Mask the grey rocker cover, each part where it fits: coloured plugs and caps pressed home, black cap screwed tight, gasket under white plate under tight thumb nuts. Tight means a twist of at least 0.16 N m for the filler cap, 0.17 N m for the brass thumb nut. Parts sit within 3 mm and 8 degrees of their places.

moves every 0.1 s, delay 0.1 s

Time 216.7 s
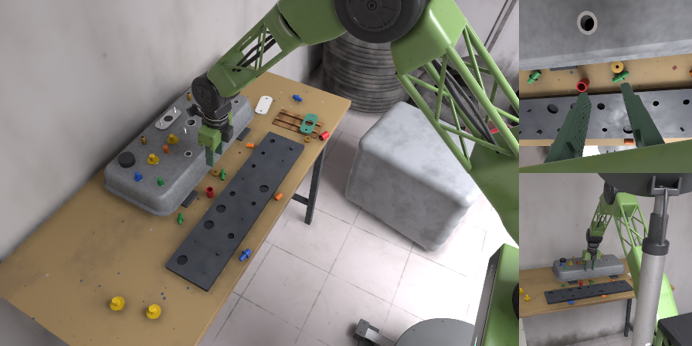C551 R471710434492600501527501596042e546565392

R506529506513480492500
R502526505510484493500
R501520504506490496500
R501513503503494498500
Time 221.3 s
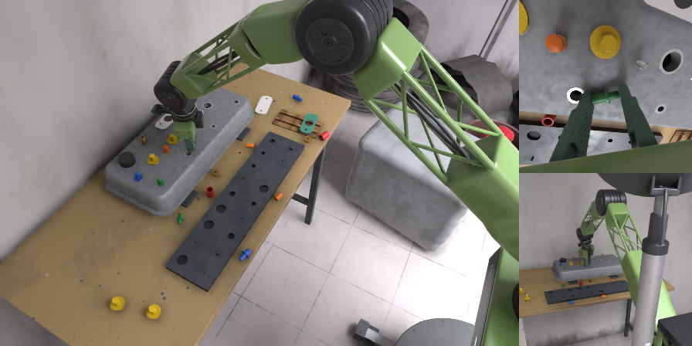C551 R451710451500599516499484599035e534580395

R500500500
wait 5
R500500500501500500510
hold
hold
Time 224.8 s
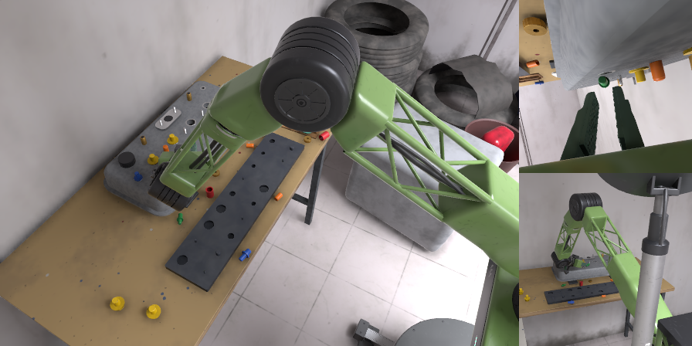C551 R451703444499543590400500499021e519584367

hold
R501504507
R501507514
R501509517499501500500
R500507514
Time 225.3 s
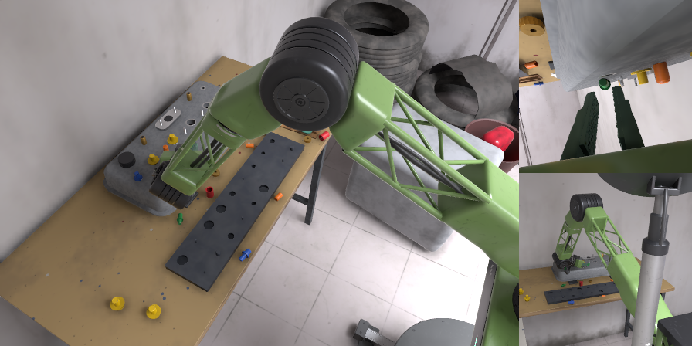C551 R452706448500543590400500500021e519587370

R500505512500500500500
R500504509
R500502504
hold
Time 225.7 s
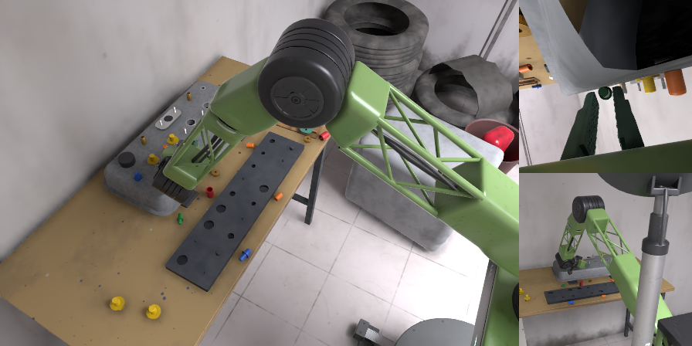C551 R452708452500543590400500500021e518588373

R500500499500500500479
hold
R500500500
hold
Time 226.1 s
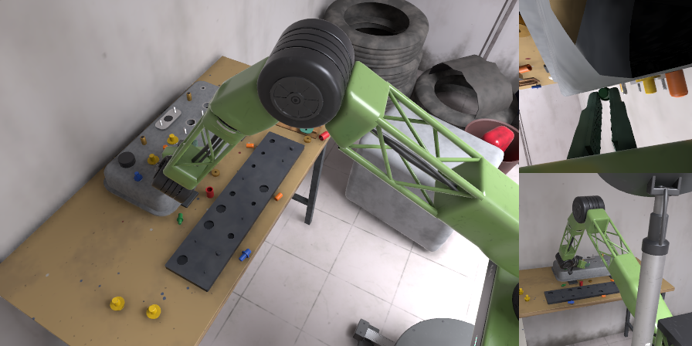C551 R452708452500543590400500500011e518588373

hold
hold
hold
hold
R500494500
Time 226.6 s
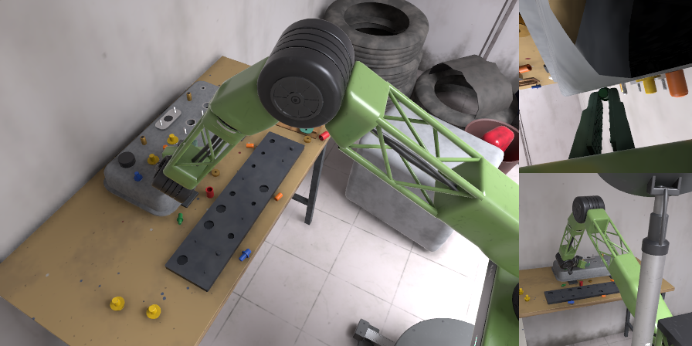C551 R452708452500543590400500500010e518588373

R500488501499499500500
R502485503491500498500
R505487507483500496500
R507490509477500496500
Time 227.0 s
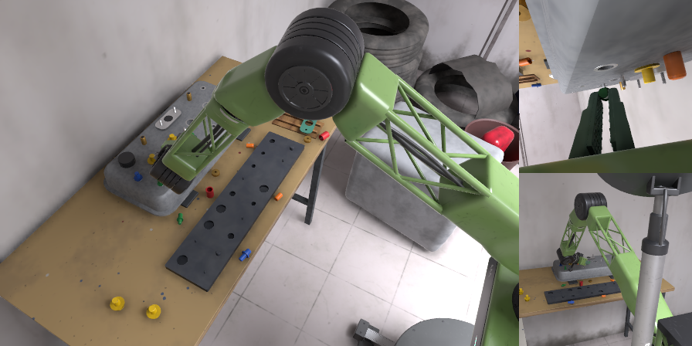C551 R453703454501554584400503500010e524582374

R507494510476500496500
R506498509476500497500
R506500508477500497500
R506500508478499497500
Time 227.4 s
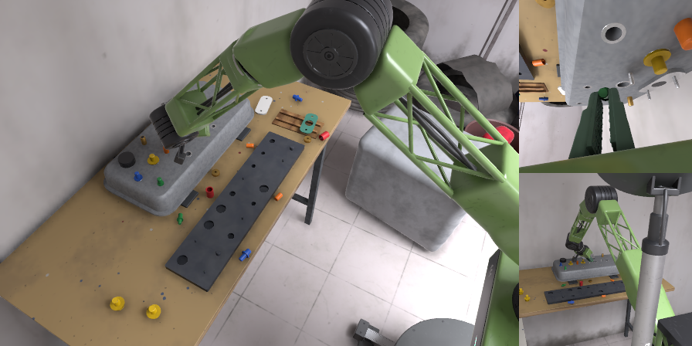C551 R456701458505579561400508498010e532575383

R506501507478499497500
R506501506477499497500
R506501505476499498500
R507501506475499498500
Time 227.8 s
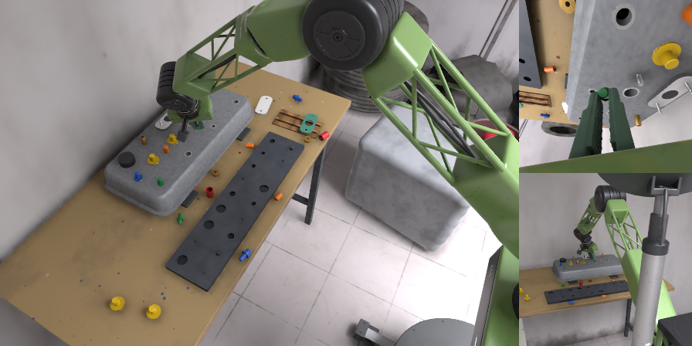C551 R458701460507594532401510493010e536576393

R508500507472498498500
R508500507469498498500
R509499508466498498500
R509499509465498499500
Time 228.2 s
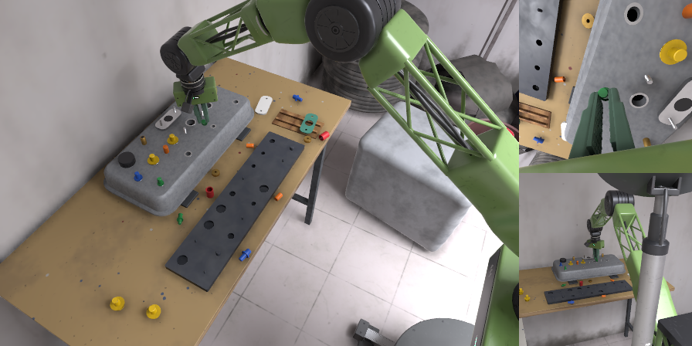C551 R461700464510599490401508486010e539586410

R509500511467498500500
R509502510471498500500
R508508508477499499500
R506511505483499499500
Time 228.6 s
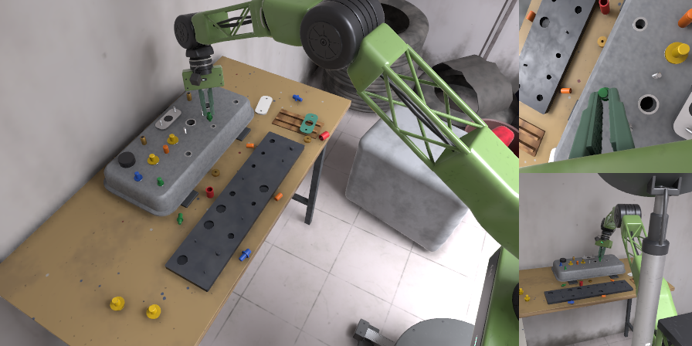C551 R464701468510587452402501482010e540605428

R503511502490500499500
R502509500
R501505499499500500500
R500501500
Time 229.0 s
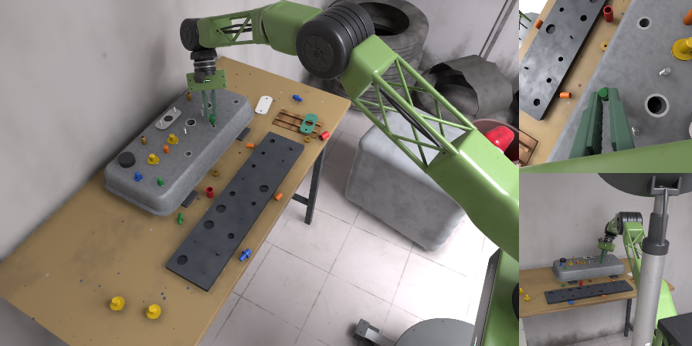C551 R465704468511582444402500481010e539612432

hold
hold
R500501500
R501502500
R501503500
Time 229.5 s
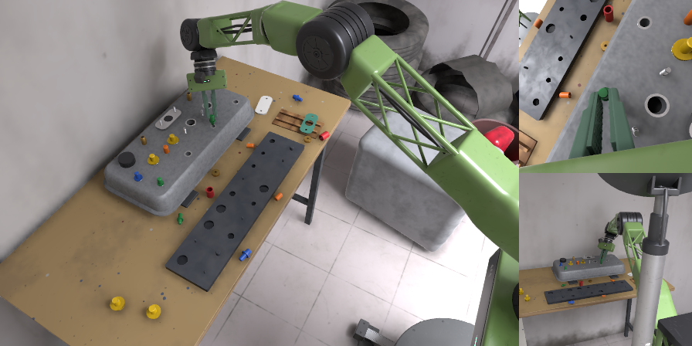C551 R465705469511582444402500481010e539612432

R501504500
R500506500
R500506500
R500506500
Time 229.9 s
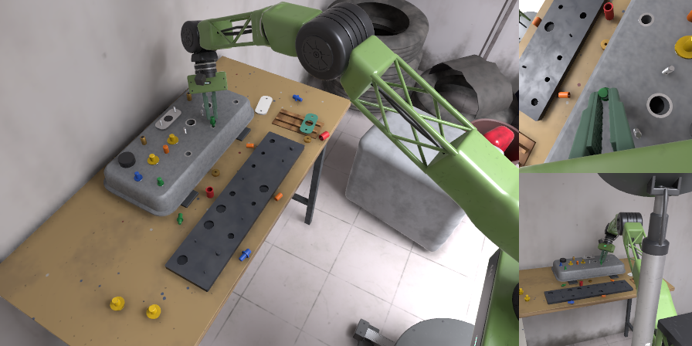C551 R465707469511582444402500481010e539613432

R500506500
R500507500
R500508500
R500508500
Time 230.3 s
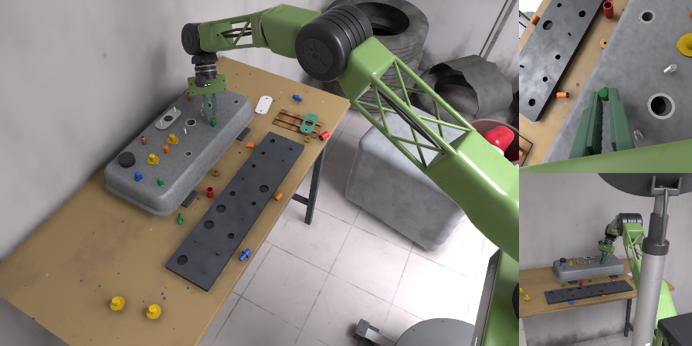C551 R465708468511582443402500481010e538614433

hold
hold
R500501500
hold
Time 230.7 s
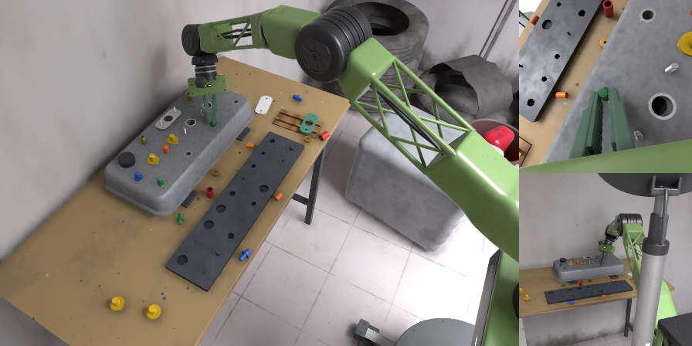C551 R465709468511582443402500481010e538614433

hold
R500501500500500500500
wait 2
R500504501
R500508501
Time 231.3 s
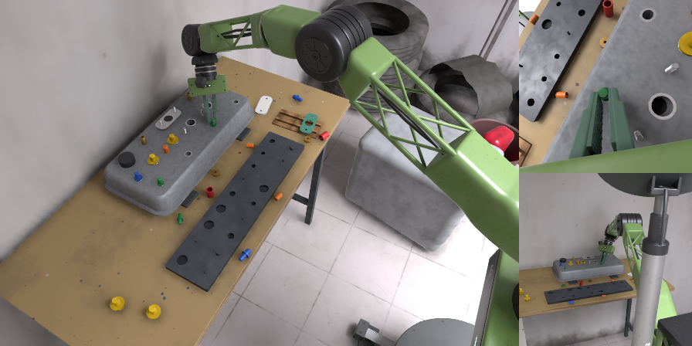C551 R465709468511582444402500481010e538614433

R500511500
R500513500
R500514500
R500513500
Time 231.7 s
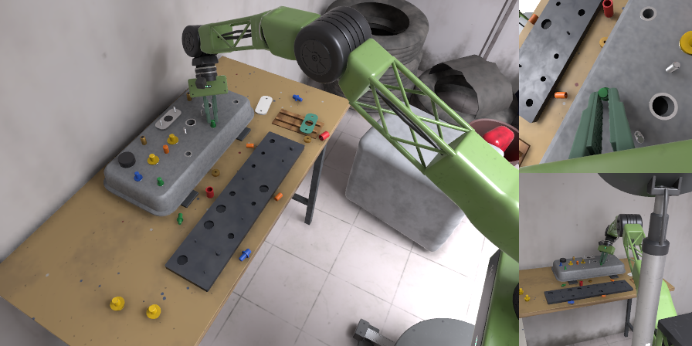C551 R465710468511581443402499481010e538615433

hold
hold
R500509500
R500505501
R500503501
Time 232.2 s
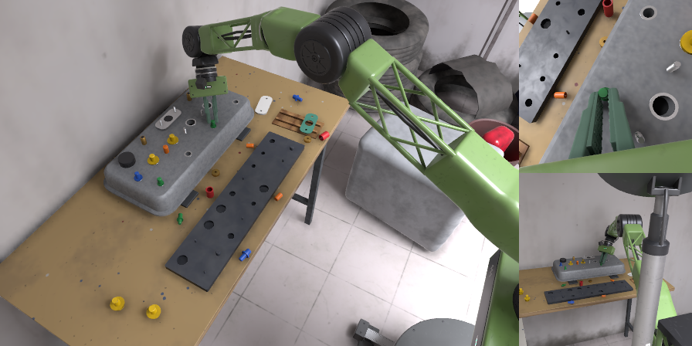C551 R465710468510581443402499481010e538615433

R500501501
hold
R500501501501500500510
hold
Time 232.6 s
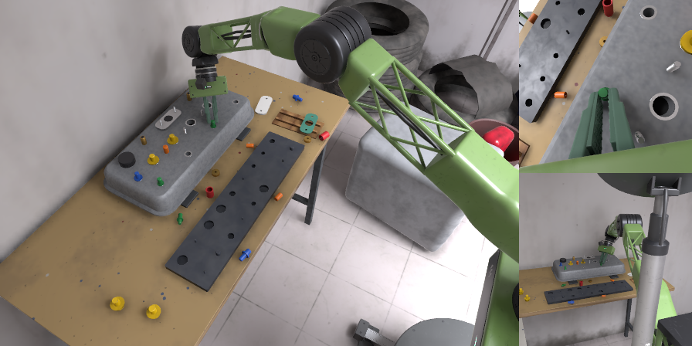C551 R465710468511582443402500481011e538615433

hold
hold
hold
hold
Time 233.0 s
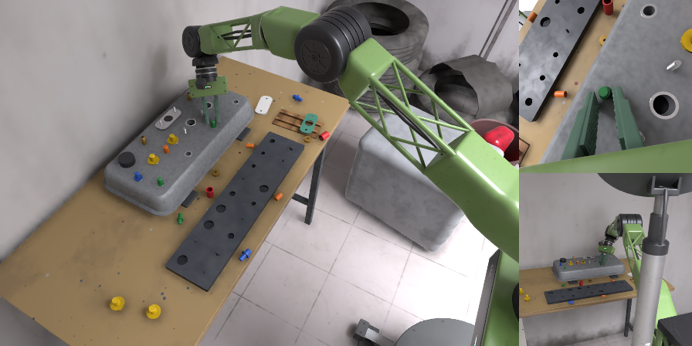C551 R465710469511582444402500481021e538614433

R500494500
R500487499
R498477492502500500500
R495473481503500500500
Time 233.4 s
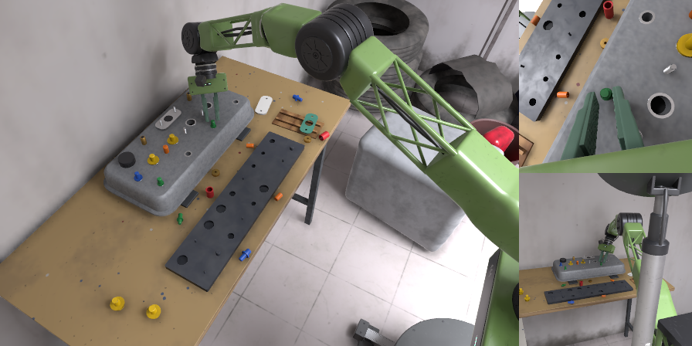C551 R465705468511582444402500481021e539611431

R491480463506501500500
R488495450508502501497
R485503442510501501500
R486506444511501501500
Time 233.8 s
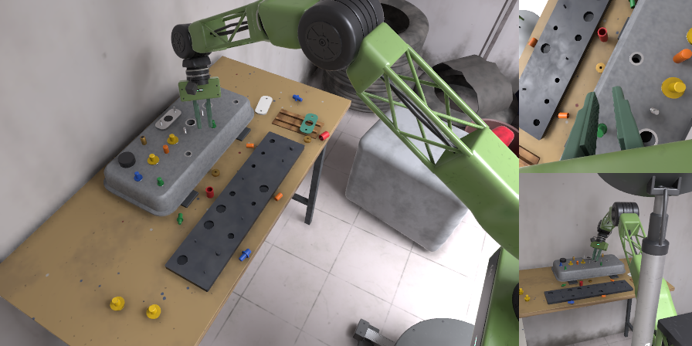C551 R460701448509588453401501483018e537593416

R486508444512502502500
R486507444513502502500
R486506444513502502500
R485509445513502502500
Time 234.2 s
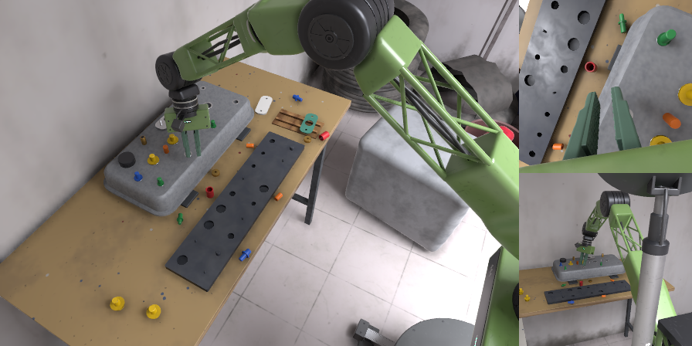C551 R454704424505595470401501486018e535580396

R486512445512502502500
R486516446511502502500
R488524454510502502500
R490529463508502501500
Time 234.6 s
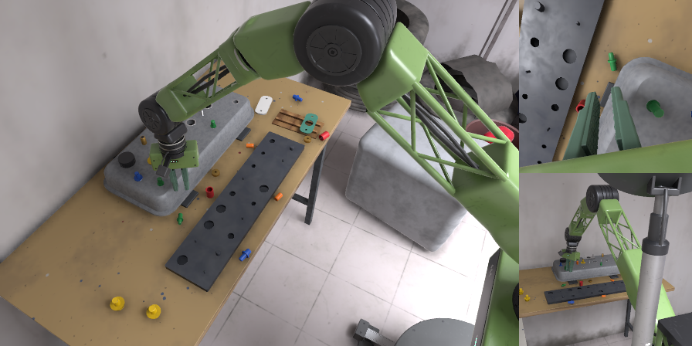C551 R449711402502599486401500489018e530575377

R494530475505501501500
R497528486504500501500
R499521495
R499513498
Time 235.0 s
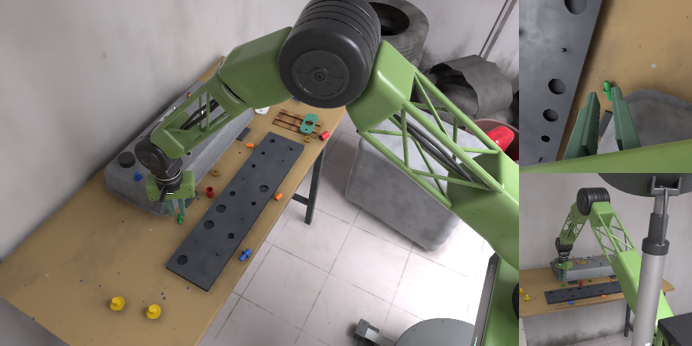C551 R447723394501600492401500490018e525579372

R499505500
hold
R500500500
hold
R500501500
R500507499500501500500
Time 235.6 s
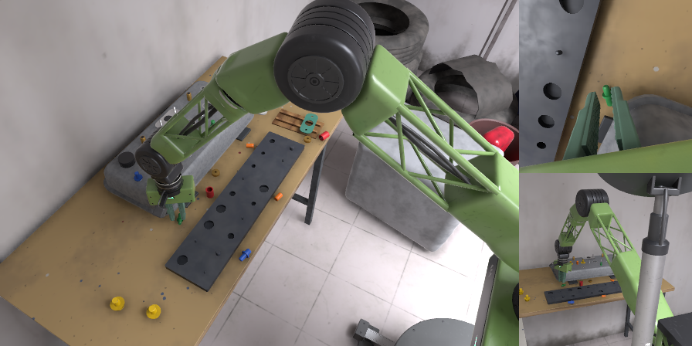C551 R447724394501600492401500490018e524580372

R500514499
R500517499
R500516499
R500512499
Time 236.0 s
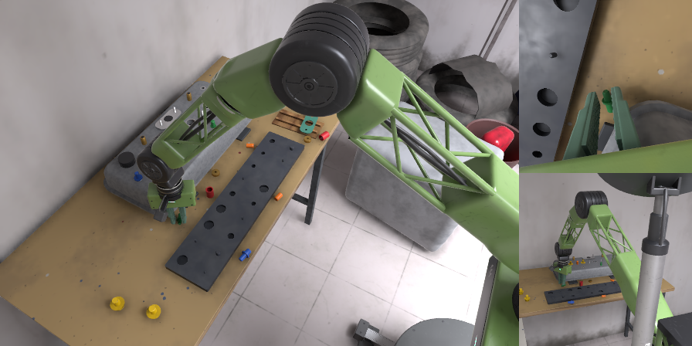C551 R447730394501600492400500491018e521584373

R500508499
R501504499
hold
R500500500
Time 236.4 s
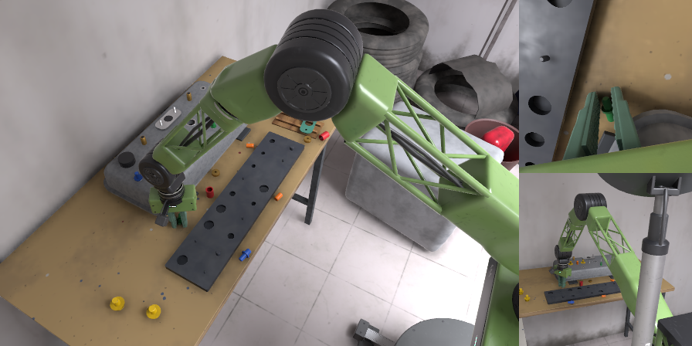C551 R447733394501600492400500491018e521585373

R500500500500500500483
hold
R500500500
hold
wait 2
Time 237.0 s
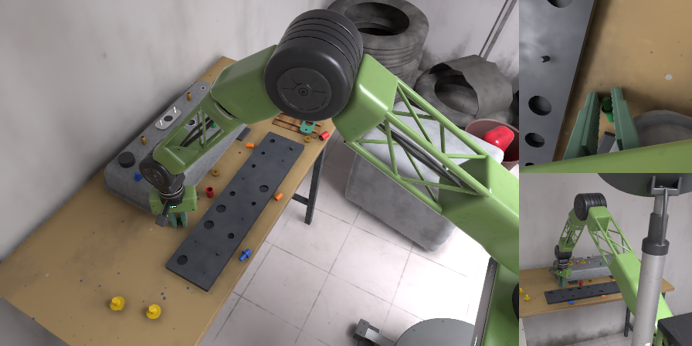C551 R447733394501600492400500491012e521585373

hold
hold
hold
hold
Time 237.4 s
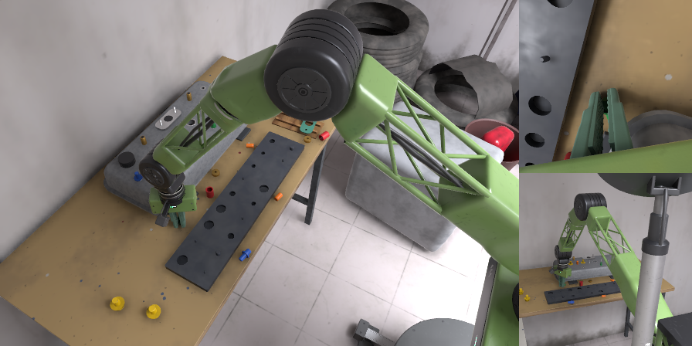C551 R447733394501600492400500491008e521585373

R500495500
R500488501500501500500
R500475502501506500500
R499464504501513500500
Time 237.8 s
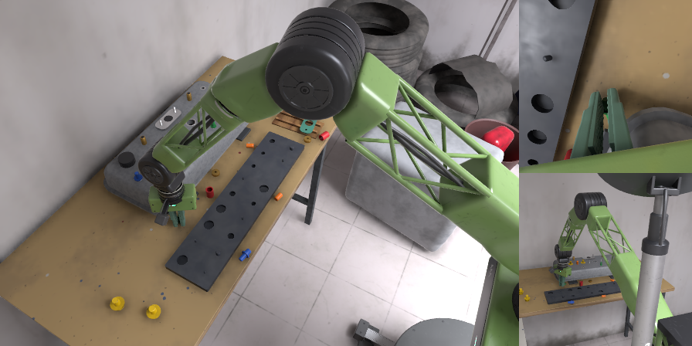C551 R447729394501600493400500493008e523581372

R497453509501522500500
R496450516500529500500
R494455527500533500500
R492466537500535500500
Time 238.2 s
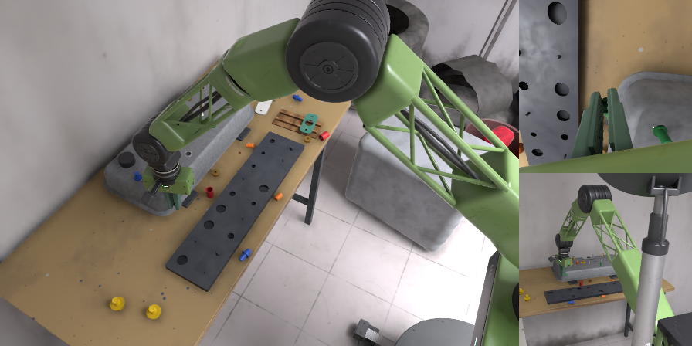C551 R445710399498600494404500527008e531572373

R489482546500535500500
R488493550500534500500
R489502550500530500500
R490507545500525501500
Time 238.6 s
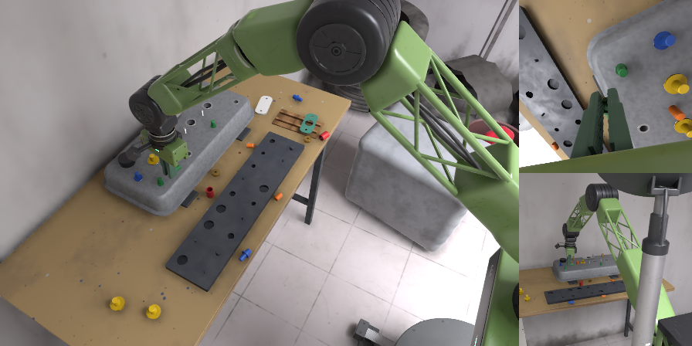C551 R441703419496600495429500571008e531576384

R493513533500518501500
R495517521500512501500
R497516510
R499511504500502500500
